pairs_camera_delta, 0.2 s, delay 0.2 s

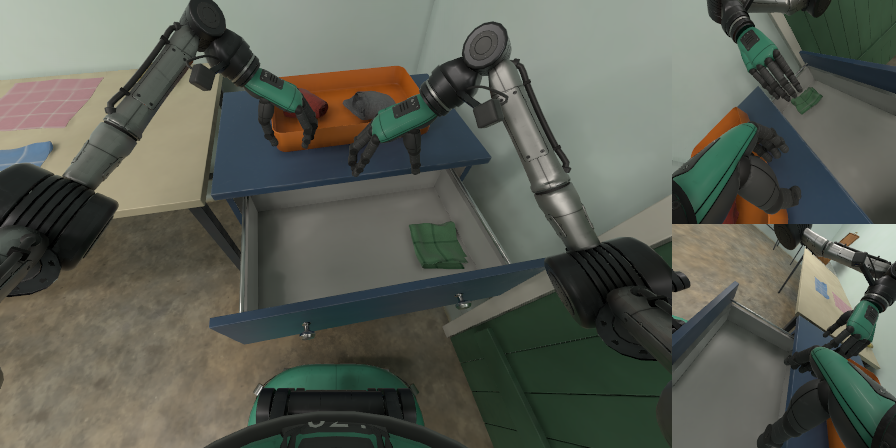R 96 -107 481, 0 56 83, -100 0 0, 96, tips 16 -12 123, 21 104 125, 4 106 125, -12 107 121, -28 102 103. L -98 -177 527, 0 56 83, -100 0 0, 49, tips 15 -15 124, 21 -79 125, 4 -79 126, -13 -80 122, -28 -81 109. Base. Head 0 45. Camera 1216, 0 -55 -83

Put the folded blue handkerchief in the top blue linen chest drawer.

R: position x=-1 y=+0 z=+0 rotation rx=+0.0 ry=+0.1 rz=-0.1 thumb thumb_x=+0 thumb_y=+0 thumb_z=+0 index index_x=+0 index_y=+2 index_z=+0 middle middle_x=+0 middle_y=+0 middle_z=+0 ring ring_x=+0 ring_y=-1 ring_z=+0 little little_x=+0 little_y=+2 little_z=-1 | L: position x=-1 y=+0 z=+0 rotation rx=+0.0 ry=+0.1 rz=-0.2 grip=+1 thumb thumb_x=+0 thumb_y=-1 thumb_z=+0 index index_x=+0 index_y=+0 index_z=+0 middle middle_x=+0 middle_y=+0 middle_z=+0 ring ring_x=+0 ring_y=+0 ring_z=+0 little little_x=+0 little_y=+0 little_z=+0 | base forward=-11 left=+82 turn_left=+2.1
